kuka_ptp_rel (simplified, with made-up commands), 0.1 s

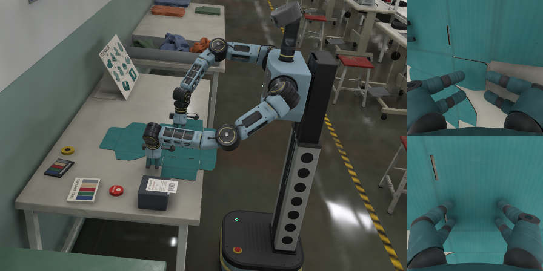R joints 96 9 -130 76 -72 53 150, 495 -54 797, 0 0 -100, 0 100 0, 75, tips 19 -46 131, 19 45 131, -19 45 131, -19 -46 131. L joints 48 24 -37 52 -111 83 99, 577 191 797, 0 -47 -88, 0 88 -47, 28, tips 19 22 109, 19 -22 109, -19 -22 109, -19 22 109. Torso joints 694. Base. Camera 362 1748 1807, 1 -88 -48, -99 -5 8

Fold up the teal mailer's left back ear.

R: PTP_REL {A1 -0.38, A2 -0.15, A3 -0.03, A4 -0.46, A5 -0.02, A6 -0.08, A7 -0.19}
R: GRIP(75.5)
L: PTP_REL {A1 0.09, A2 -0.70, A3 -0.23, A4 -1.53, A5 -0.13, A6 -0.78, A7 -0.79}
L: GRIP(28.3)
